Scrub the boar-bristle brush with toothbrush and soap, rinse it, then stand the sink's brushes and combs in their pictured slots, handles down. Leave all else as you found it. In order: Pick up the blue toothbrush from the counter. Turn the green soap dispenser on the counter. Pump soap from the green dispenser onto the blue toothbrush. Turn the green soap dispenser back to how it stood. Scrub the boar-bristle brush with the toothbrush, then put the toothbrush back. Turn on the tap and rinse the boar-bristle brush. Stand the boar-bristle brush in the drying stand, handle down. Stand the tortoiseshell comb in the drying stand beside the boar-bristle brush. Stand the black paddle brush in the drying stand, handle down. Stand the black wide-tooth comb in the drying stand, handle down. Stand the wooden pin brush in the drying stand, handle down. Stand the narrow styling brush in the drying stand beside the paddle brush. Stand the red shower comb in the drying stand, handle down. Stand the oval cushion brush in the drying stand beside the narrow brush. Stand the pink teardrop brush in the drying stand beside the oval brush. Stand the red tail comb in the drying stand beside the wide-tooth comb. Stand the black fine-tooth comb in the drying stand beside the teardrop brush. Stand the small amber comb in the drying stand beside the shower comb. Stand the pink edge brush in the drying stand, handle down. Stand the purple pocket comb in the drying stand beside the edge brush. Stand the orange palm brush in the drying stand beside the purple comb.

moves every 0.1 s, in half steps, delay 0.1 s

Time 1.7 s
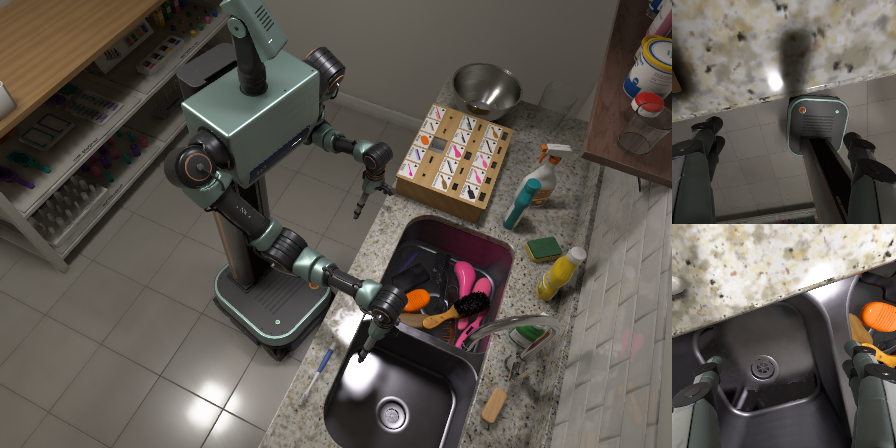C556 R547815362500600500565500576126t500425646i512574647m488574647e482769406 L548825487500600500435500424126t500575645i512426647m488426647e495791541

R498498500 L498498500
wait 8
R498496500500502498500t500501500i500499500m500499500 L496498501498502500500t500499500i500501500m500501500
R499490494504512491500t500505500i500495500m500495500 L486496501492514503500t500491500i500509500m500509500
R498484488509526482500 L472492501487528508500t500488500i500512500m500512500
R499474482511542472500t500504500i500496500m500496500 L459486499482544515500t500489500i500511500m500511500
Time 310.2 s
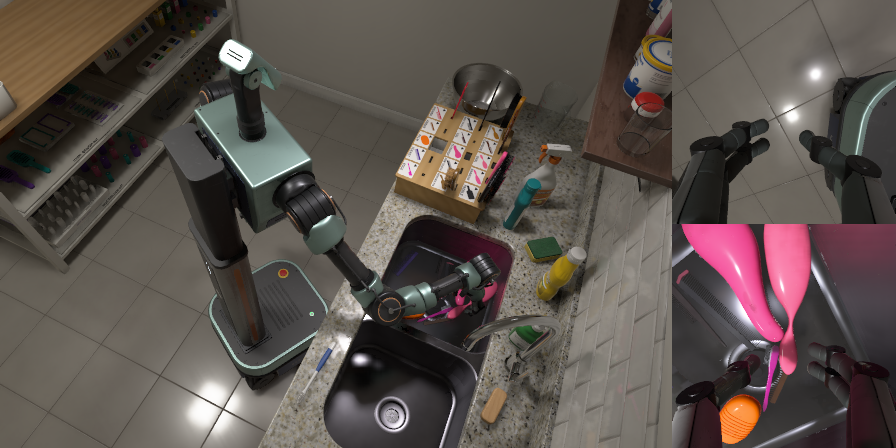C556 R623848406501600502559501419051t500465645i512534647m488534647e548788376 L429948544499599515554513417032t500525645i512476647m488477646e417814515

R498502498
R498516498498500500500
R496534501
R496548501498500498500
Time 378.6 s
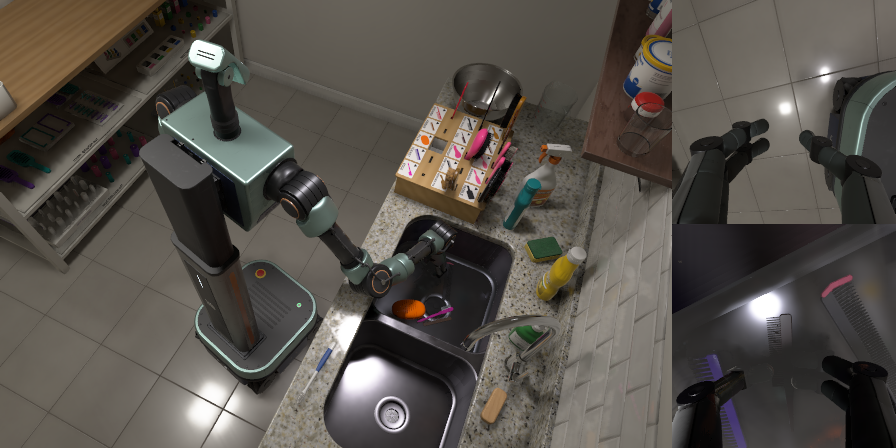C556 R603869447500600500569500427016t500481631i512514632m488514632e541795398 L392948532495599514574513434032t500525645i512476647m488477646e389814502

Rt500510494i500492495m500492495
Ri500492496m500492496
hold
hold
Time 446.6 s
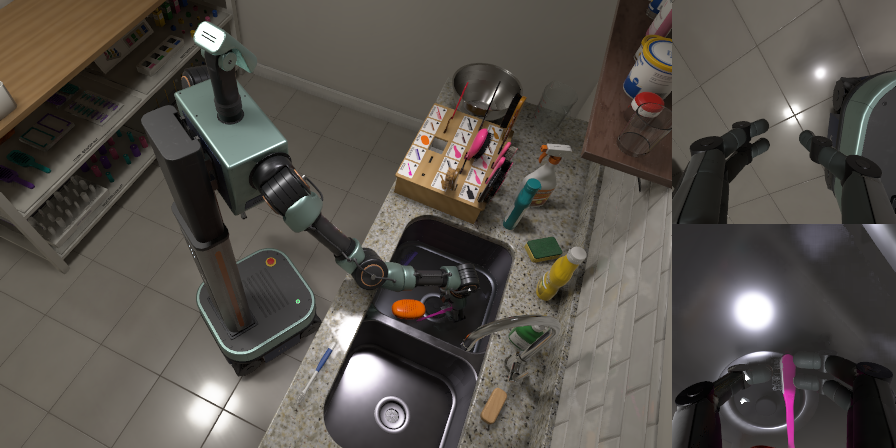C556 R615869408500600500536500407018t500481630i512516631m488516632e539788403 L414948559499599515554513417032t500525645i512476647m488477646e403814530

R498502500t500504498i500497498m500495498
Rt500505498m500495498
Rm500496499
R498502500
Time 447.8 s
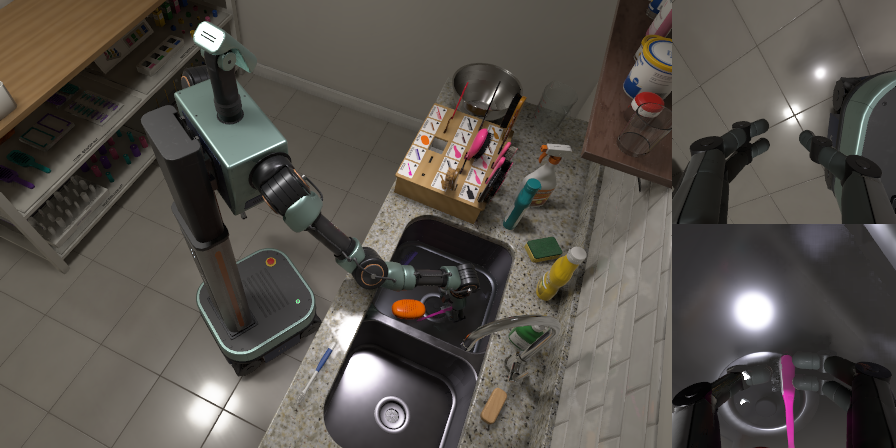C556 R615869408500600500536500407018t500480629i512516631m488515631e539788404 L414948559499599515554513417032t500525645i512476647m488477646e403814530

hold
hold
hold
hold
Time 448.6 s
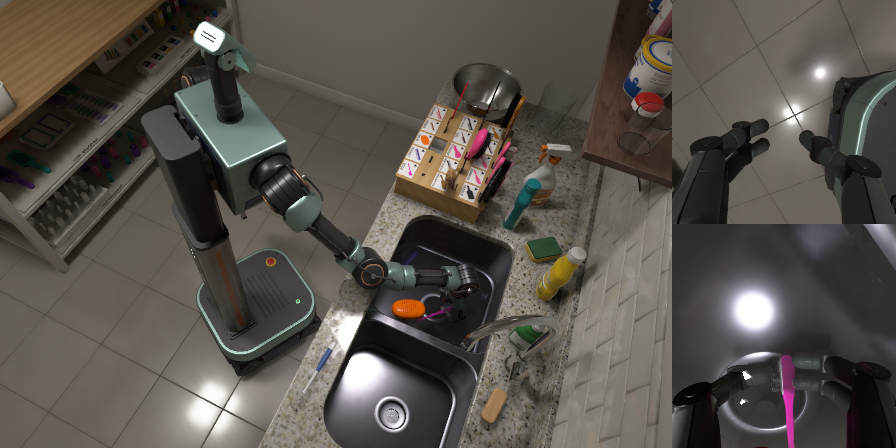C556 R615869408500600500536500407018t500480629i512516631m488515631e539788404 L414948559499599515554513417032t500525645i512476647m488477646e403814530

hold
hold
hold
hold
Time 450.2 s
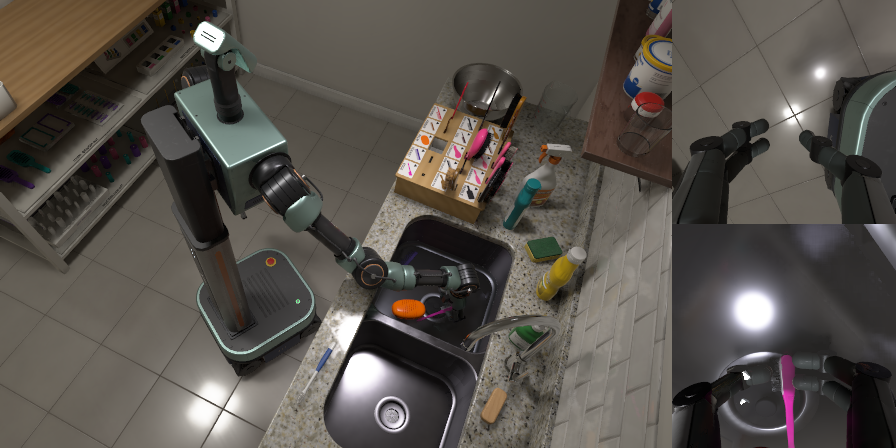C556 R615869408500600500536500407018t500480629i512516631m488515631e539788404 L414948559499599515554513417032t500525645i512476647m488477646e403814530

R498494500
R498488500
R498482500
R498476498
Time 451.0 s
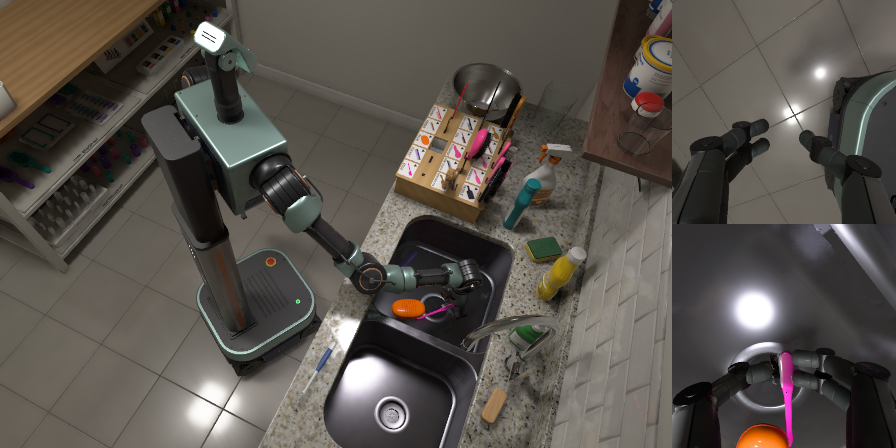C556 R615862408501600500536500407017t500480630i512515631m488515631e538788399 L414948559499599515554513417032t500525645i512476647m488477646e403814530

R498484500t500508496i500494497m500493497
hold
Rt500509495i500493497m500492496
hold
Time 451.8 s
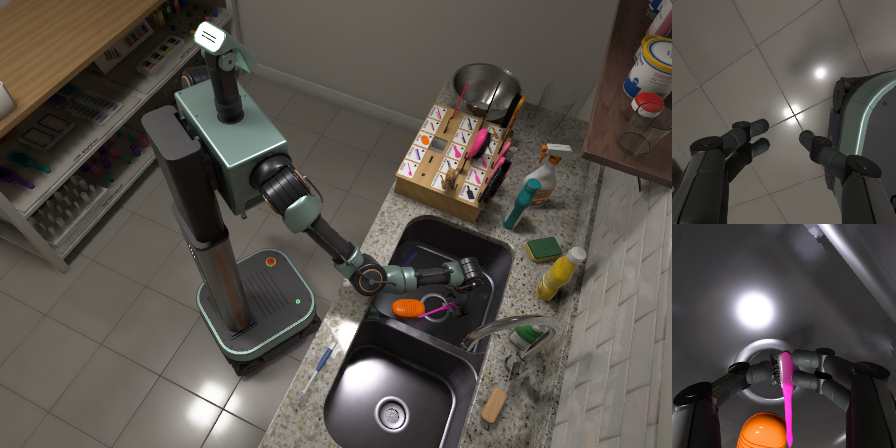C556 R615859408500600500536500407017t500480630i512515631m488515631e537787398 L414948559499599515554513417032t500525645i512476647m488477646e403814530

hold
hold
hold
hold
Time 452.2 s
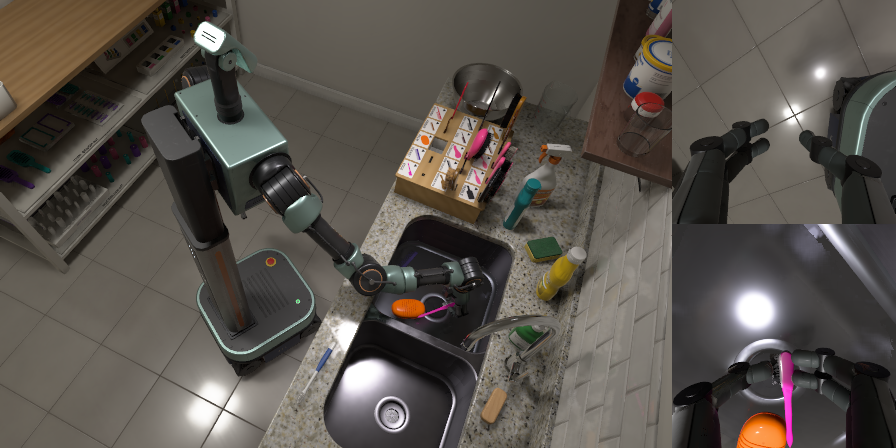C556 R615859408500600500536500407017t500480630i512515631m488515631e537787398 L414948559499599515554513417032t500525645i512476647m488477646e403814530

hold
hold
R498490500
R498482500
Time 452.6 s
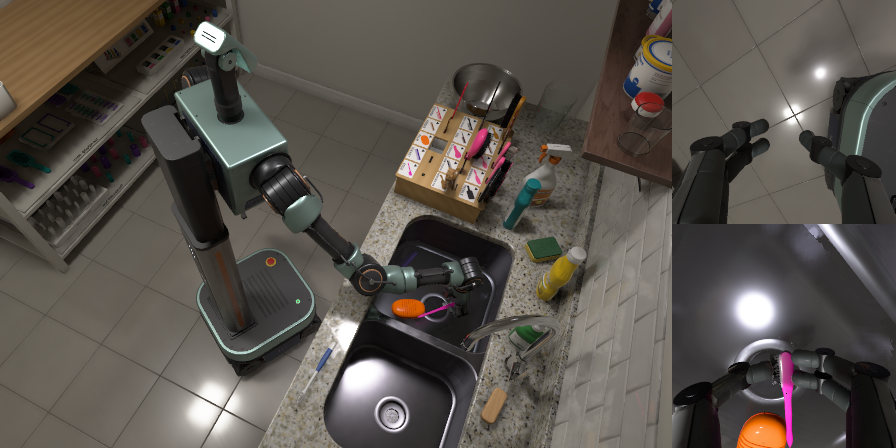C556 R615859408500600500536500407017t500480630i512515631m488515631e537787398 L414948559499599515554513417032t500525645i512476647m488477646e403814530

R498464500
R498444500498500498500
R498424500486500492500
R498410500475502484500
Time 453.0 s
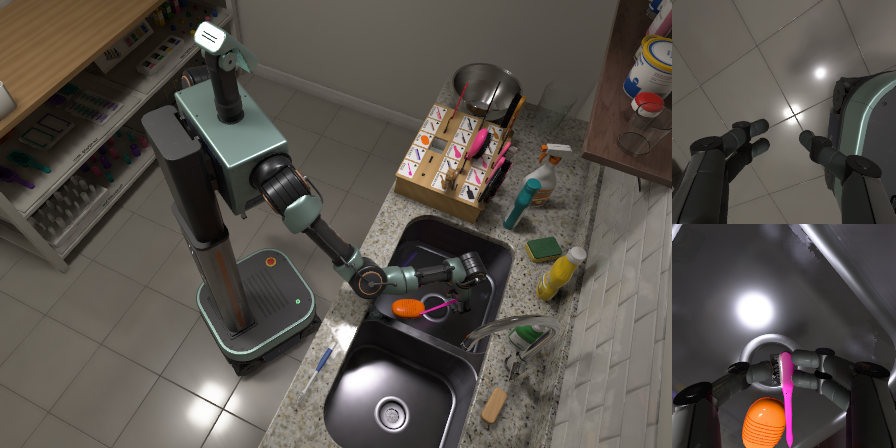C556 R615851408501600498536498407017t500480630i512515631m488515631e537786395 L414948559499599515554514417032t500525645i512476647m488477646e403814530

R494398501463504474500
R490394502459504467500
R484392501458504461500
R482392499462506456500
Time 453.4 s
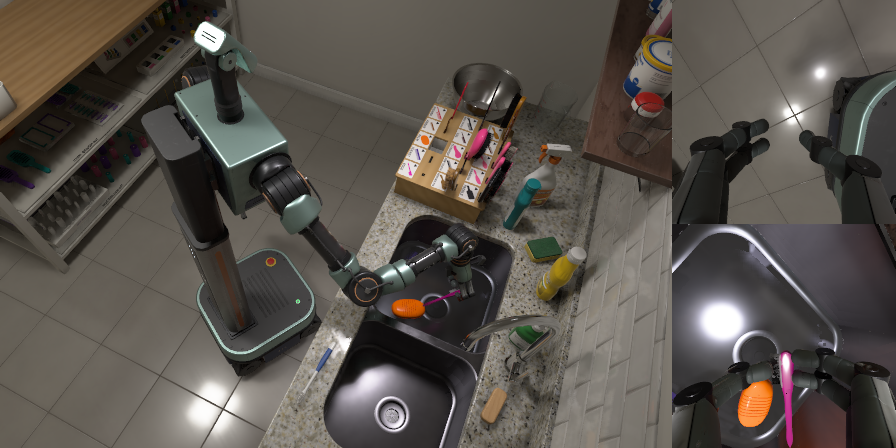C556 R615831407520594473531468411017t500480630i512515631m488515631e534784388 L414948559499599515554513417032t500525645i512476647m488477646e403814530

R479390498463506452500
R477394498466506449500
R473396497470506447500
R471398495472506446500
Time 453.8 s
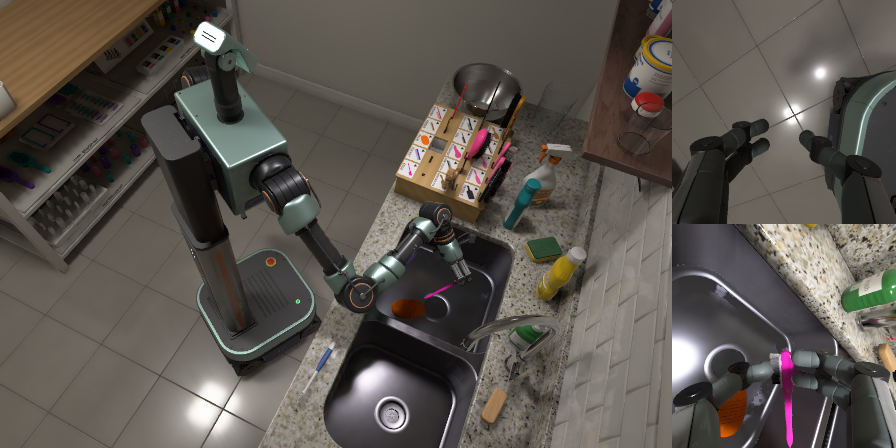C556 R612809407547572449511438422017t500480630i512515631m488515631e529783382 L414948559499599515554513417032t500525645i512476647m488477646e403814530

R475412494478504455500
R479434496484502466500
R489464498491502481500
R496488499497502492500
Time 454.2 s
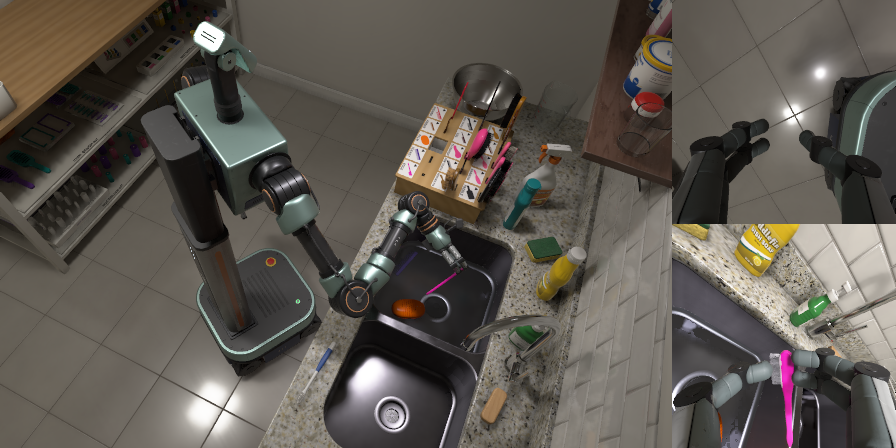C556 R607792406564548439489428432017t500480630i512515631m488515631e526781378 L414948559499599515554513417032t500525645i512476647m488477646e403814530

R498498498
hold
hold
hold
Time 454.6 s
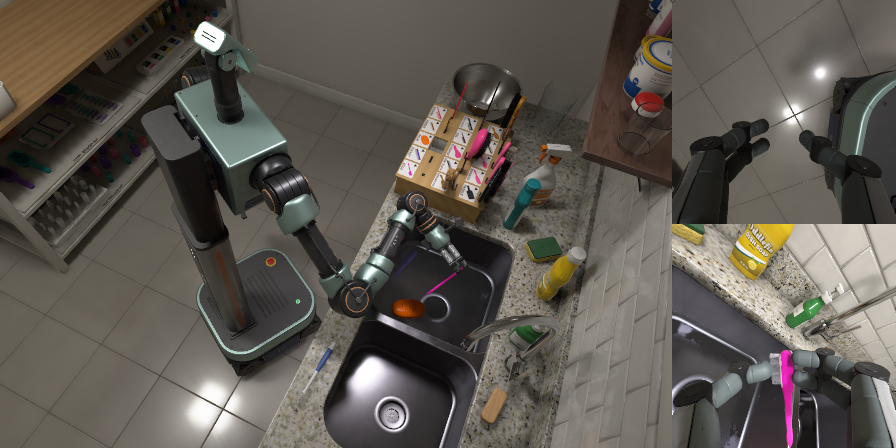C556 R607791405564546439488427432017t500480630i512515631m488515631e526782378 L414948559499599515554513417032t500525645i512476647m488477646e403814530

hold
B498503505
B491511518
B481521536
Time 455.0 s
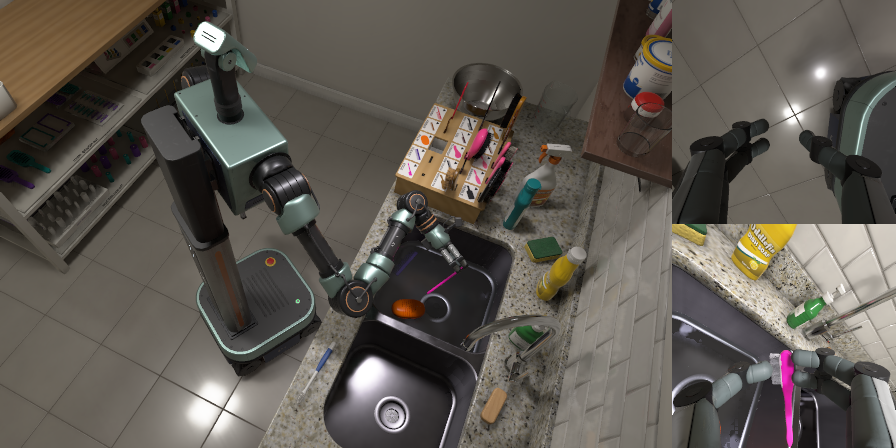C556 R608792407564547439489427432017t500480630i512515631m488515631e526782378 L412948559498599515554514417032t500525645i512476647m488477646e402814530

B472531552
B466536561
B465538563
B469533558
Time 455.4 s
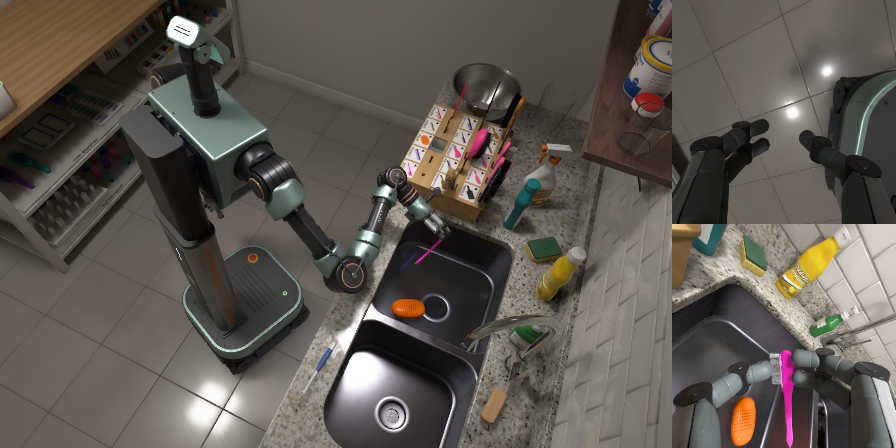C556 R597791437573546449498427431017t500480630i512515631m488515631e522782394 L382948558496599515566513426032t500525645i512476647m488477646e379814529

B476526546
B485516529
hold
hold
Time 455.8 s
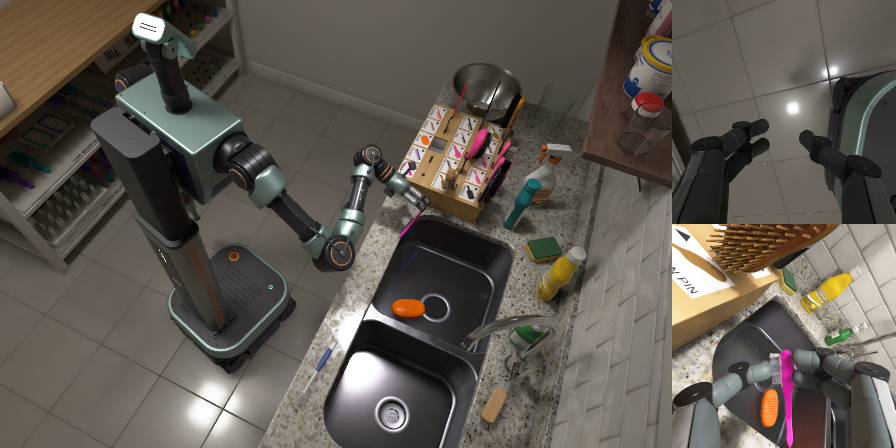C556 R586791458578546458506427432017t500480630i512515631m488515631e516782410 L359948554495599514574513434032t500525645i512476647m488477646e357814524

hold
hold
hold
hold
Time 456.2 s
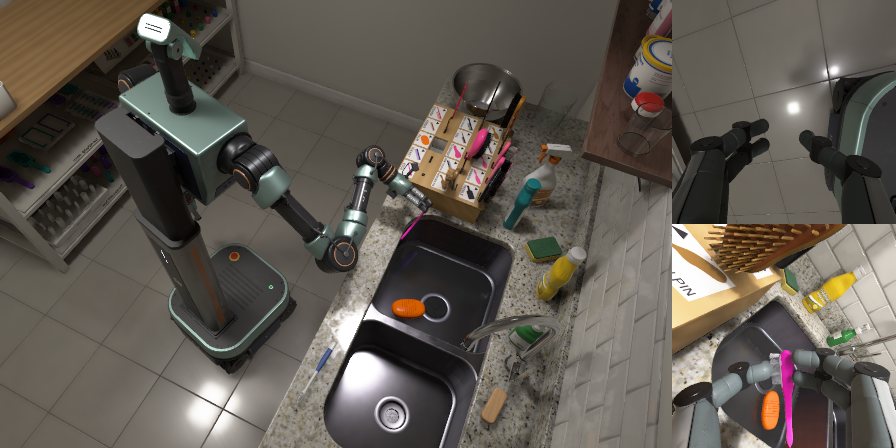C556 R588792458578547458506427432017t500480630i512515631m488515631e516782410 L360948554495599514574514434032t500525645i512476647m488477646e357814524

hold
hold
hold
R500478510506502491500
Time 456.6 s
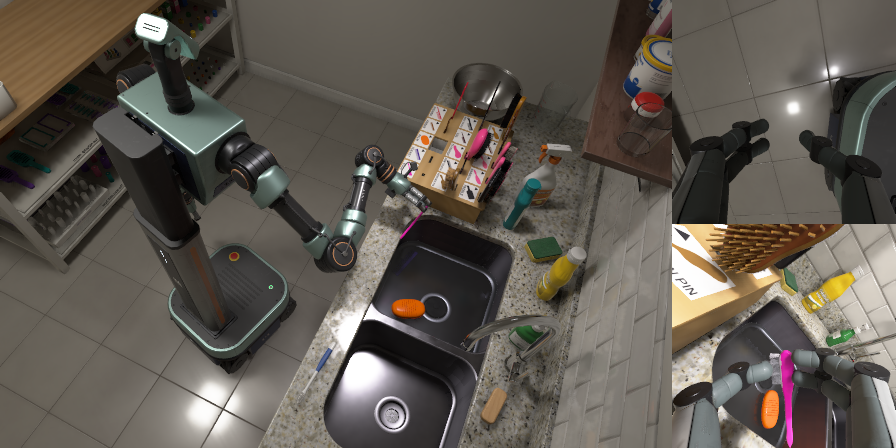C556 R587791458578546458506427432017t500480630i512515631m488515631e516782410 L360948554495599514574513434032t500525645i512476647m488477646e357814524

R500456524516504479500
R502436542526504467500
R504428554533506459500
R507428562536508455500
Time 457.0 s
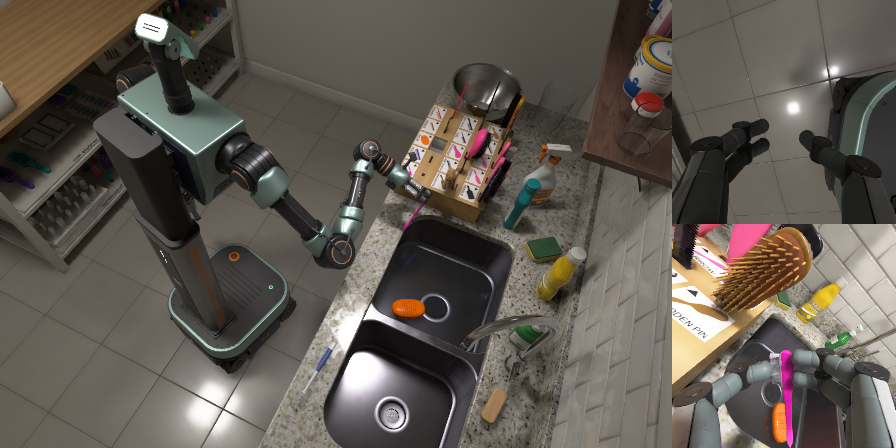C556 R588782464584538462493437423017t500480630i512515631m488515631e515787415 L360948554495599514574513434032t500525645i512476647m488477646e357814524

R508430564538508454500
R506426564536506453500
R503420562534506453500
R499424563533510455500
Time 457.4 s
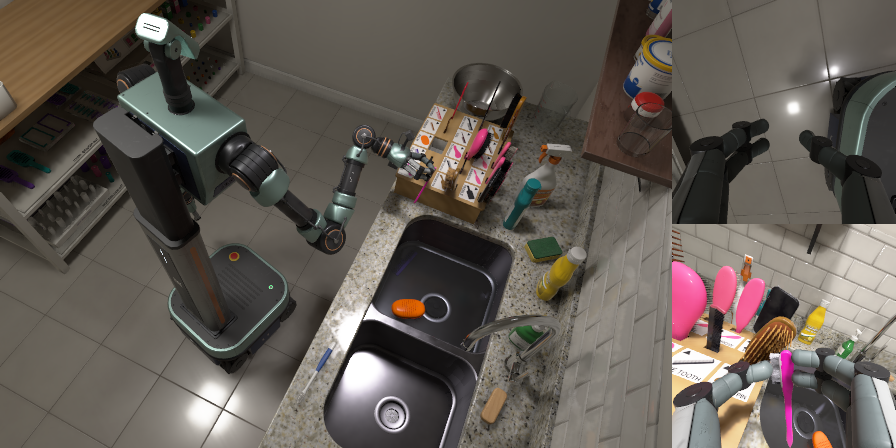C556 R590769476591522464475461411017t500480630i512515631m488515631e510800436 L360948554495599514574513434032t500525645i512476647m488477646e357814524

R495434564531514460500
R495462562528512464500
R495490552523508471500
R497514529515502483500
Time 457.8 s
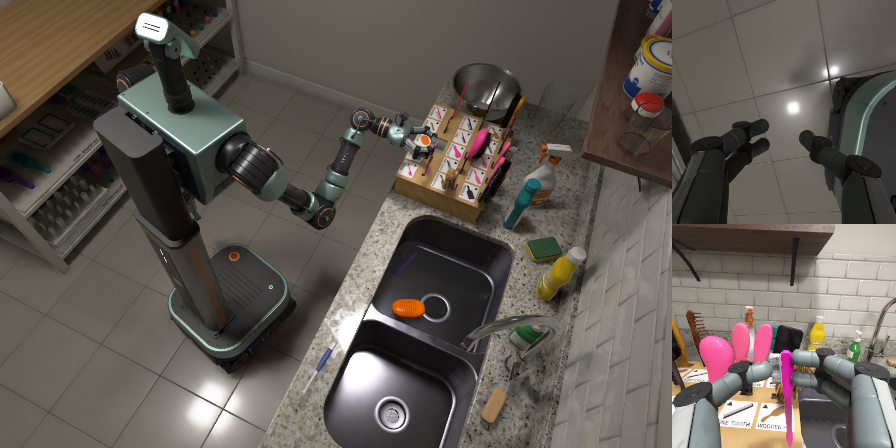C556 R590756490591503459459493409017t500480630i512515631m488515631e502804462 L360948554495599514574513434032t500525645i512476647m488477646e357814524

R497522507
R499518496
hold
hold
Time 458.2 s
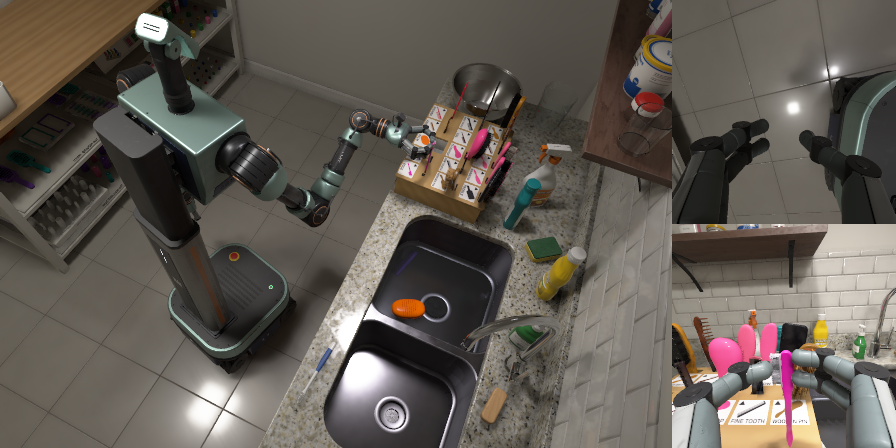C556 R590760492591500459459499409017t500480630i512515631m488515631e498805465 L360948554495599514574513434032t500525645i512476647m488477646e357814523

hold
hold
hold
R499500496
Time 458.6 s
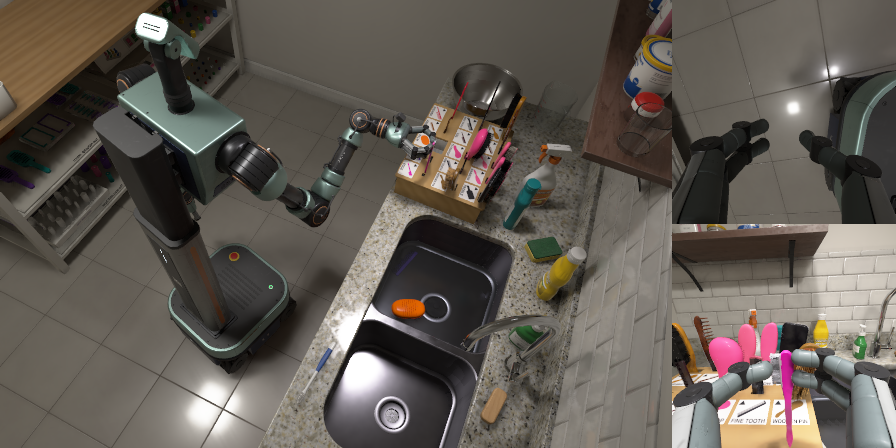C556 R590760493591500459459499409017t500480630i512515631m488515631e498805465 L360948554495599514574513434032t500525645i512476647m488477646e357814523

hold
hold
hold
R498498498500502500500
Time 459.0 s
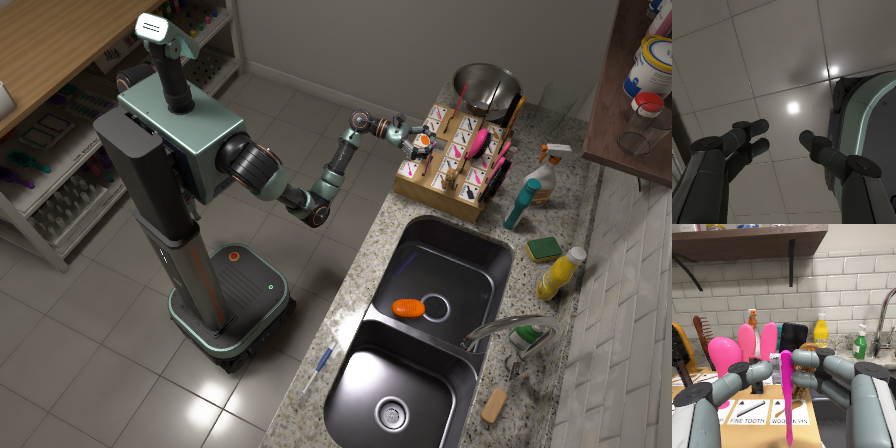C556 R590760492591500459459499409017t500480630i512515631m488515631e498805465 L360948554495599514574513434032t500525645i512476647m488477646e357814524

R496500501500506500500
R494504501500508500500
R492504503500508500500
R494504501
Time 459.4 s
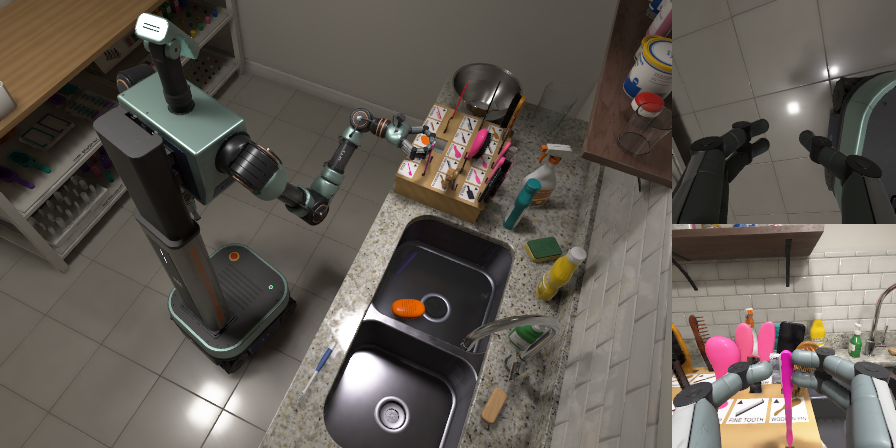C556 R590761493589500455455499411017t500480630i512515631m488515631e497805467 L360948554495599514574513434032t500525645i512476647m488477646e357814524

R496508499500502500500
R497510496
R500510498
R500510498
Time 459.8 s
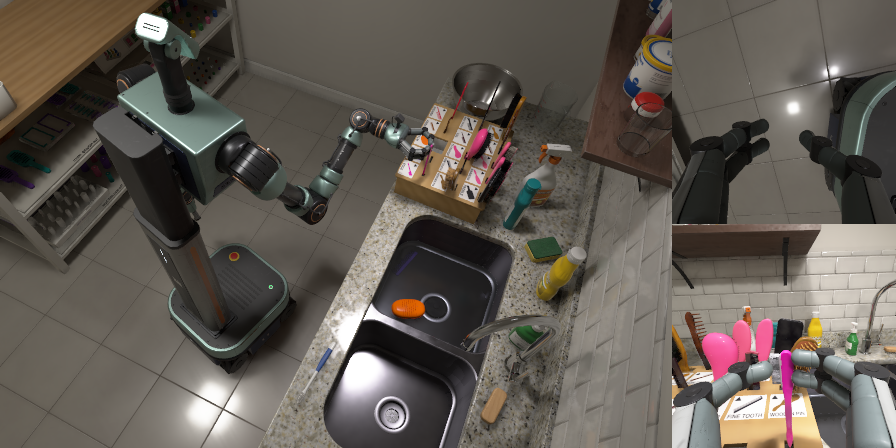C556 R589763493589500454454499411017t500480630i512515631m488515631e496805468 L360948554495599514574513434032t500525645i512476647m488477646e357814524

R498508498
R498504498
hold
hold
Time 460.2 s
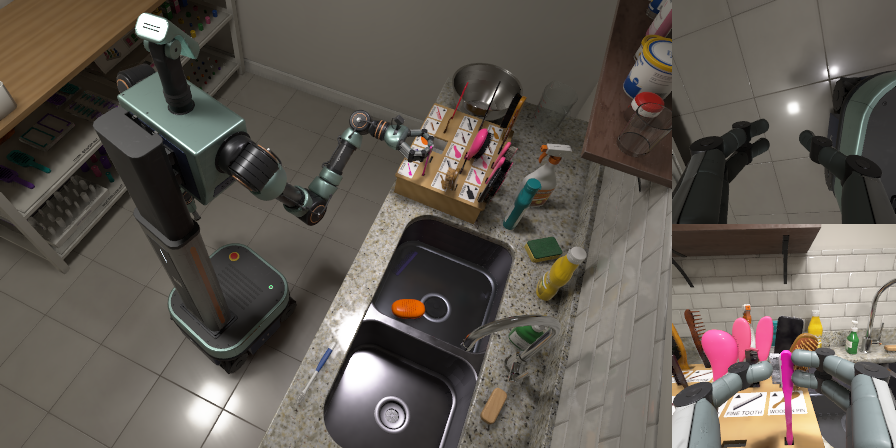C556 R589764493589500454454499411017t500480630i512515631m488515631e495806467 L360948554495599514574513434032t500525645i512476647m488477646e357814523

hold
R500512498
R500526498
R500540498502500500500
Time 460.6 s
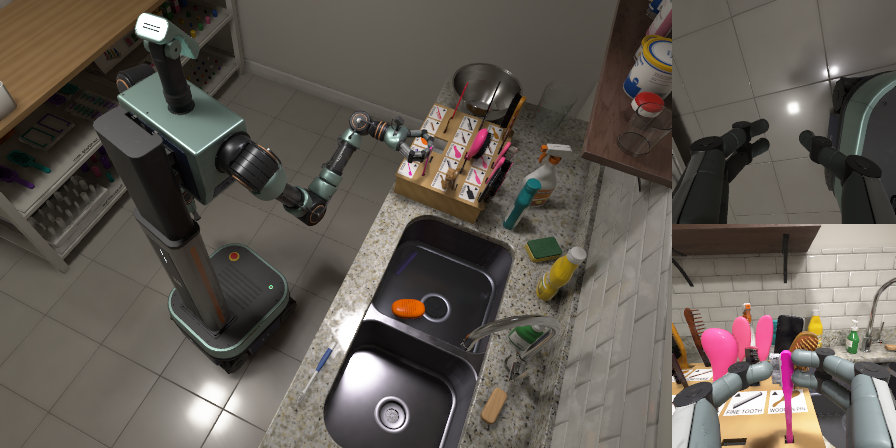C556 R589766493589500454454499411017t500480630i512515631m488515631e495806467 L360948554495599514574513434032t500525645i512476647m488477646e357814523

R497542496504500499500
R497536494506500497500
R497528492509500496500
R497520492509500496500
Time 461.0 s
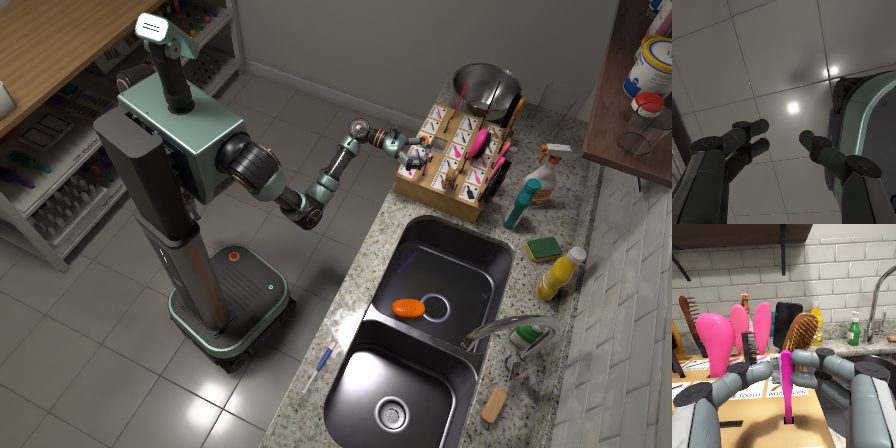C556 R589774492589501454454502411017t500480630i512515631m488515631e492808464 L360948554495599514574513434032t500525645i512476647m488477646e357814523

R497514492508500497500t500507496i500495497m500494497
R497506494t500502499i500498499m500498499
Rt500499500i500501500m500501500
Rt500498500i500502500m500502500
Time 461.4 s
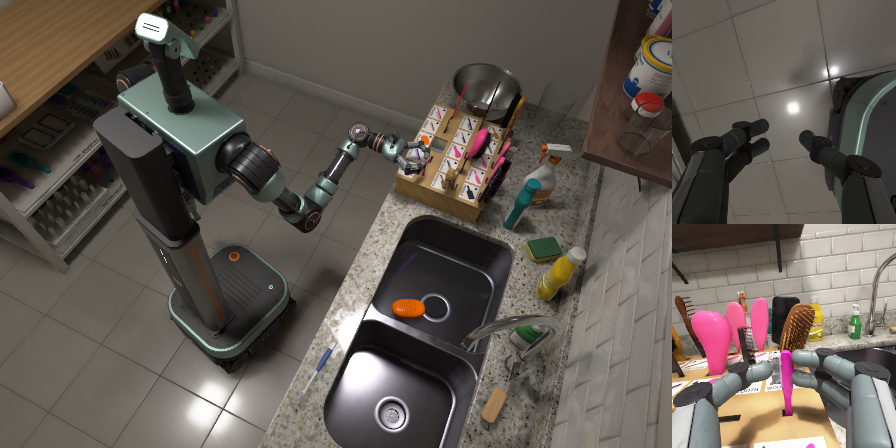C556 R589777491589501454454507411017t500480630i512515631m488515631e491809462 L360948554495599514574513434032t500525645i512476647m488477646e357814524

Rt500496500i500504500m500504500
Rt500493500i500508500m500509500
Rt500496500
hold
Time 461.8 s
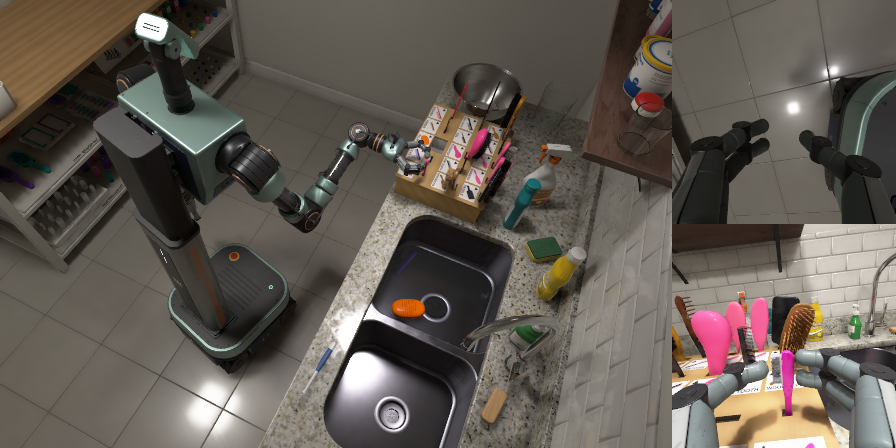C556 R589777491589501454454507412028t500475630i512520631m488521631e491809462 L360948554495599514574513434032t500525645i512476647m488477646e357814524

hold
hold
hold
hold
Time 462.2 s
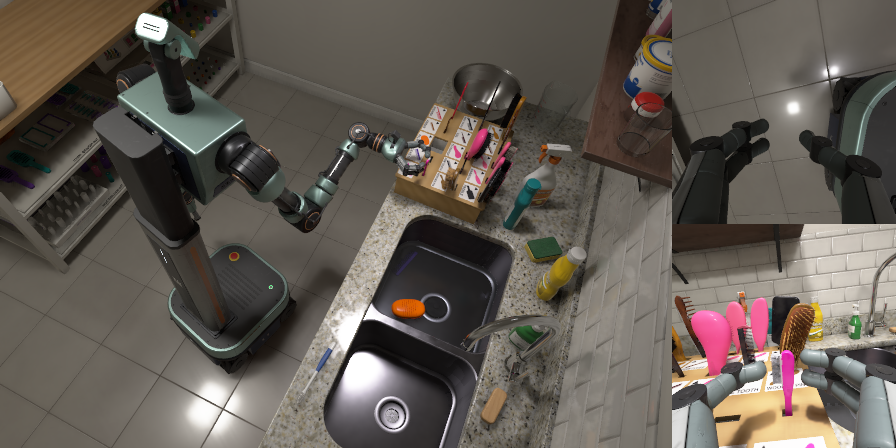C556 R589777491589501454454507412032t500474630i512524631m488524631e491809462 L360948554495599514574513434032t500525645i512476647m488477646e357814524

hold
hold
hold
R485498507
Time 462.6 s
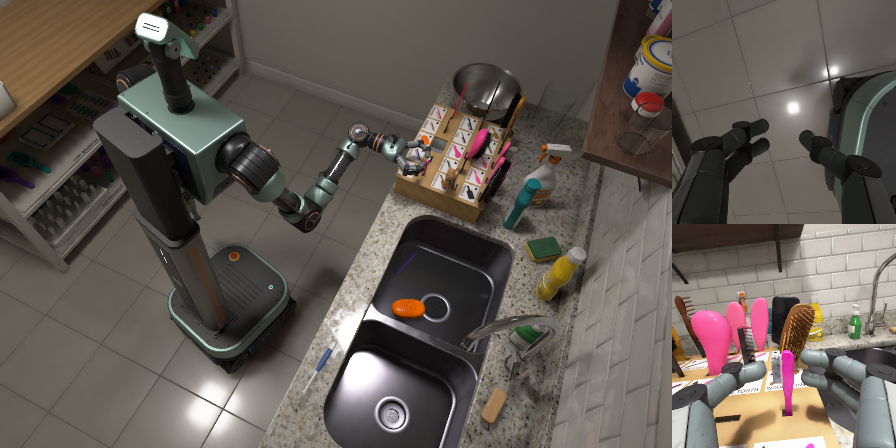C556 R589777491589501454454507412032t500474630i512524631m488524631e491809462 L360948554495599514574513434032t500525645i512476647m488477646e357814524

R470496512
R458494514497494507500
R453496511493486518500t500497500i500504500m500503500
R453502500485474531500t500491502i500512505m500512504
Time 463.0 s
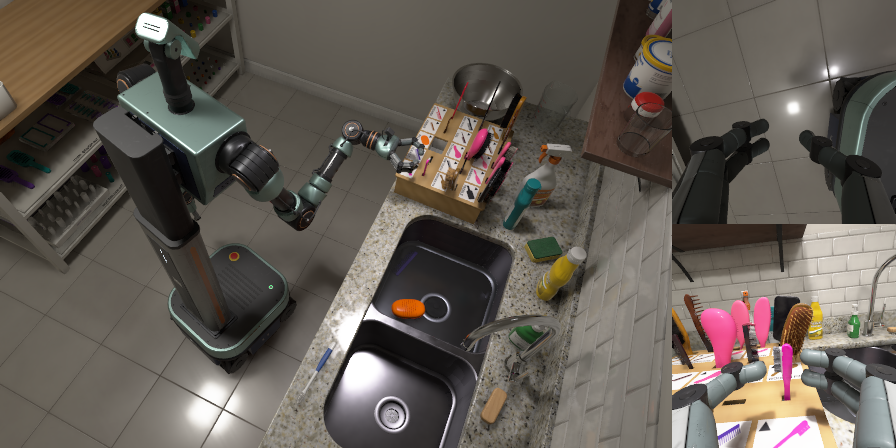C556 R583777494590503456456504410032t500474630i512524631m488524631e486810465 L360948554495599514574513434032t500525645i512476647m488477646e357814524

R456506492477464541500t500487509i500520515m500519515
R459508487469456544500t500478515i500525515m500525515
R457510487463452543500t500474512i500525509m500524509
R457516487457450540500t500474506i500519502m500519502
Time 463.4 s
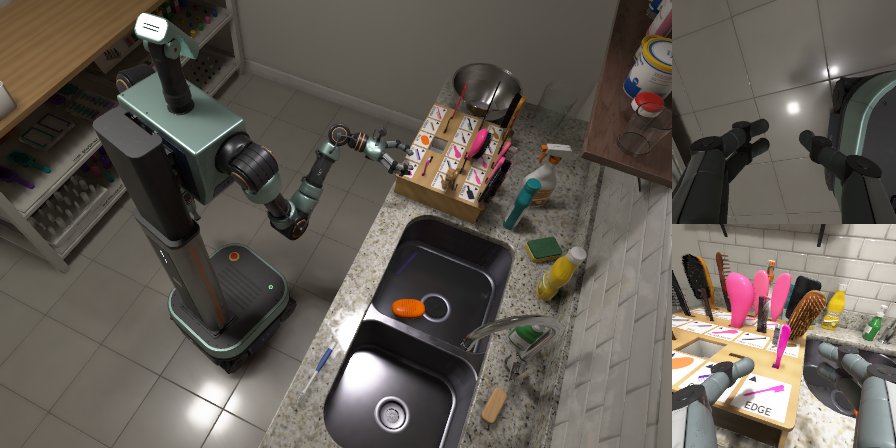C556 R574779494595524479484479404075t500455642i512548646m488548646e481813457 L360948554495599514574513434032t500525645i512476647m488477646e357814524

R461520487452450539500t500483501i500514500m500514500
R468526481446454536500t500491500
R477530476441458533500
R488534468436460530500t500499500
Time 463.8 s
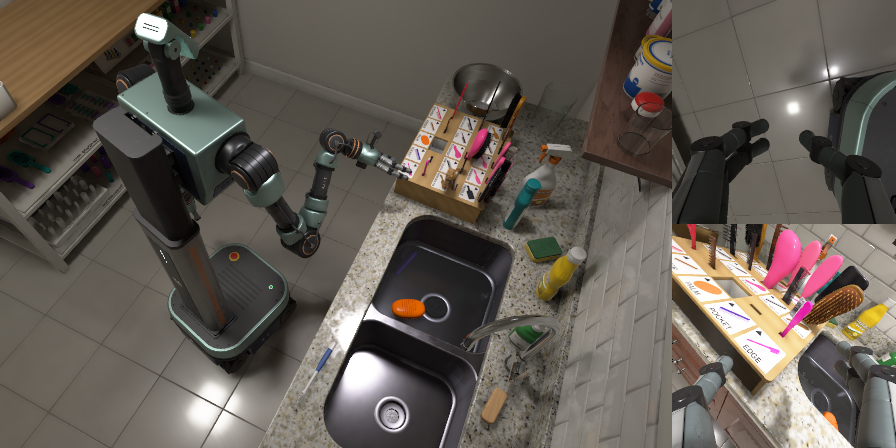C556 R566784491589546497525448419114t500434646i512565647m488565647e491810439 L360948554495599514574513434032t500525645i512476647m488477646e357814524

R497532462432460527500m500501500
R508530454429462523500
R517528448431464521500
R524524443431466521500
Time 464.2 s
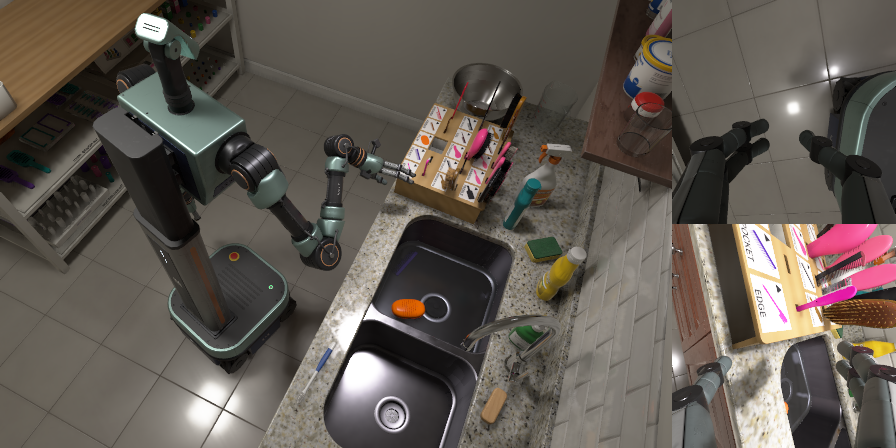C556 R566791483580560495553425461115t500433645i512566647m488566647e506797420 L360948554495599514574513434032t500525645i512476647m488477646e357814524

R530522440429468521500
R535520437429470525500
R535520437432470527500
R538518438434472530500
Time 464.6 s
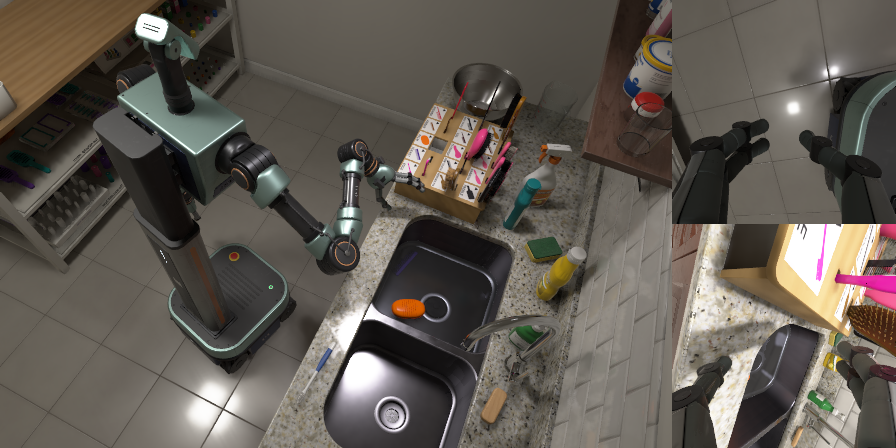C556 R573796470572567480569429514115t500433646i512566647m488566647e518777406 L360948554495599514574513434032t500525645i512476647m488477646e357814524

R540522440437472534500
R543526445444472539500
R544530451448470540500
R545534455455470543500
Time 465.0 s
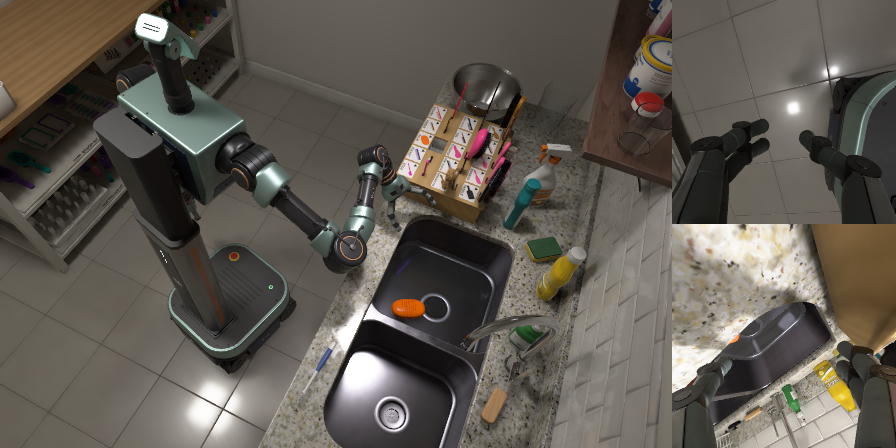C556 R581802457560572464576463553115t500433646i512566647m488566647e522767403 L360948554495599514574513434032t500525645i512476647m488477646e357814524

R545538457459468544500
R543538460465466545500
R542540462468462547500
R539540467474458547500
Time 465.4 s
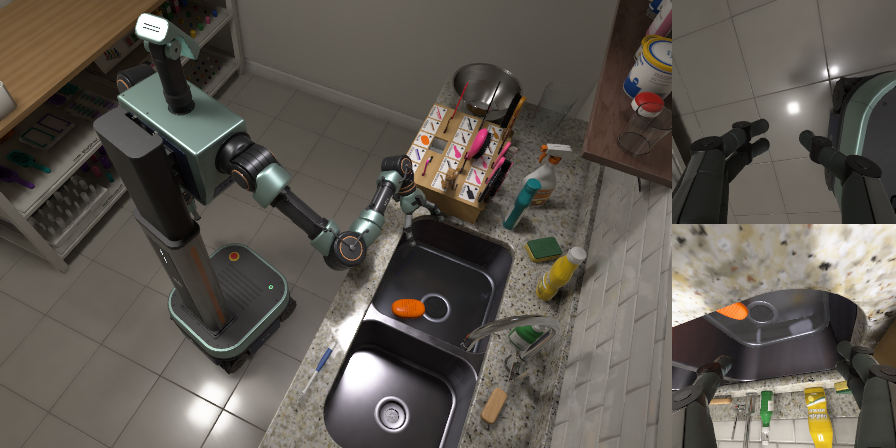C556 R590810448545578456567504574115t500433646i512566647m488566647e522771407 L360948554495599514574513434032t500525645i512476647m488477646e357814524

R535544471480454548500
R531546478488448547500
R524546486494444544500
R519546491500440543500
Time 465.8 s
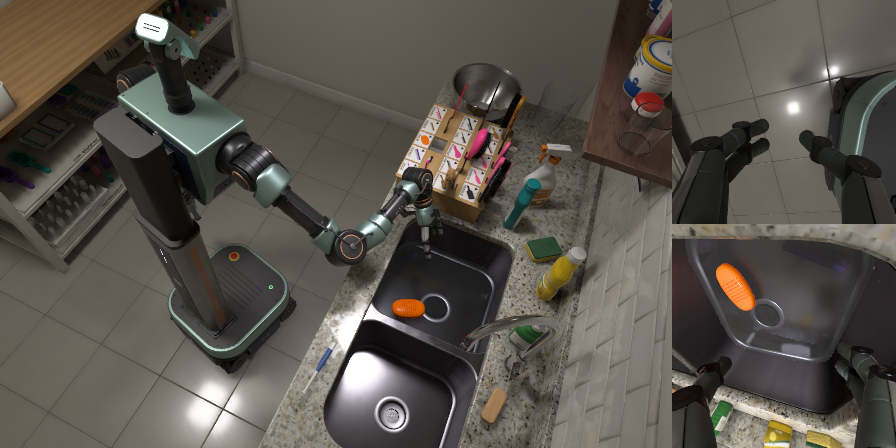C556 R597820443531586459532531589115t500433646i512566647m488566647e523774411 L360948554495599514574513434032t500525645i512476647m488477646e357814524

R513548496505440540500
R506552499509438539500
R500556500511436537500
R490560502514436534500
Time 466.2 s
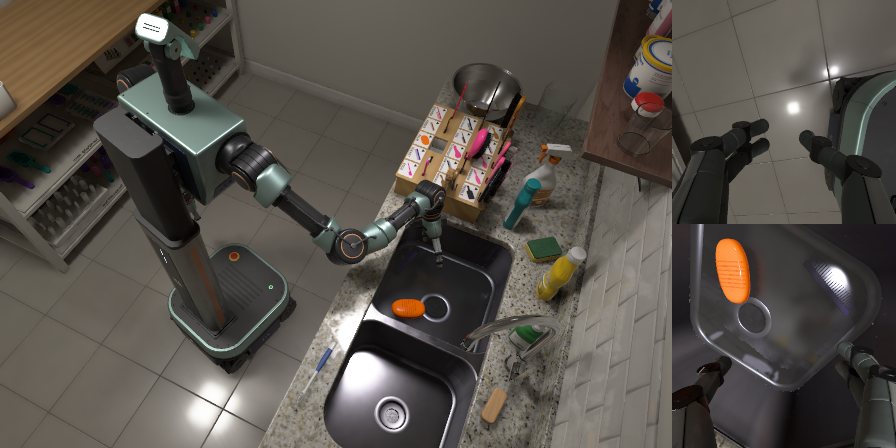C556 R599831443520594474484530594115t500433646i512566647m488566647e523774411 L360948554495599514574513434032t500525645i512476647m488477646e357814524

R485564505516436530500
R479564506517438525500
R475564507518440523500
R476556504518448519500
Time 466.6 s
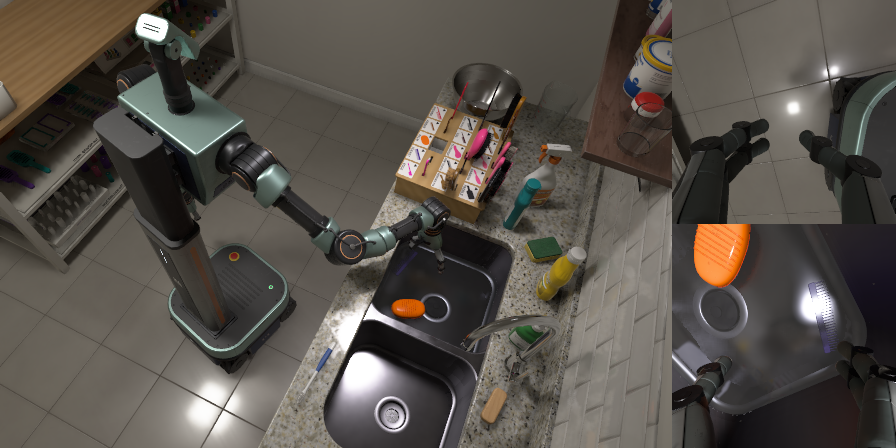C556 R596845444507599491440511579115t500433646i512566647m488566647e522776412 L360948554495599514574514434032t500525645i512476647m488477646e357814524

R480542504513460514500
R488520502507478507500
R492506501
hold
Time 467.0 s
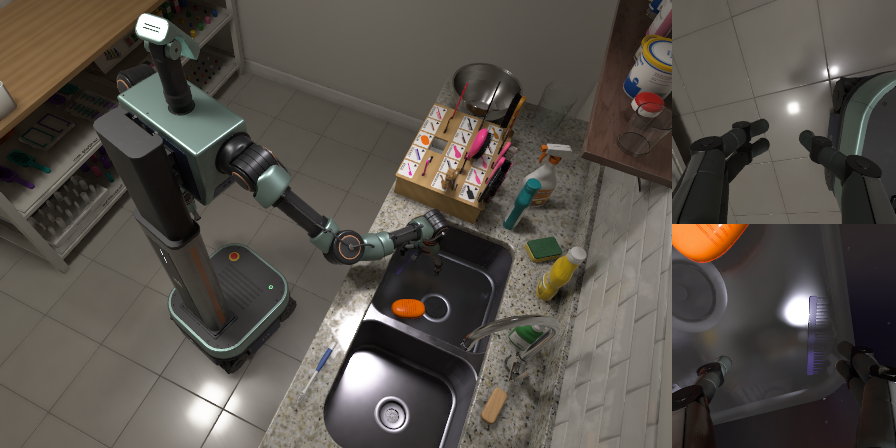C556 R593853445499600500423499563115t500433646i512566647m488566647e521779414 L360948554495599514574514434032t500525645i512476647m488477646e357814524

hold
hold
hold
R498496500
